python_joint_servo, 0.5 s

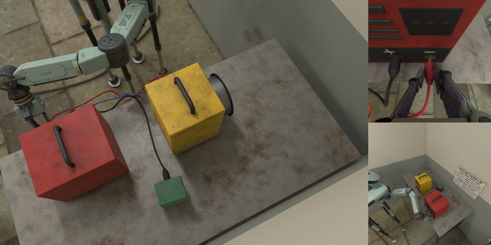R joints 55 108 96 74 105 98 -102, 328 -664 66, 53 -24 -82, -40 -92 0, 22. Torso joints 567. Base. Camera 956 -581 1082, -23 26 -94, 77 64 -1
arm.servo_j([0.961, 1.891, 1.668, 1.285, 1.838, 1.708, -1.774])
arm.gripper.move(0.022)
torso.move(0.567)
base.move(0.000, 0.000, 0.000)

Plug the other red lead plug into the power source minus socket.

arm.servo_j([0.953, 1.888, 1.676, 1.255, 1.853, 1.686, -1.741])
arm.gripper.move(0.000)
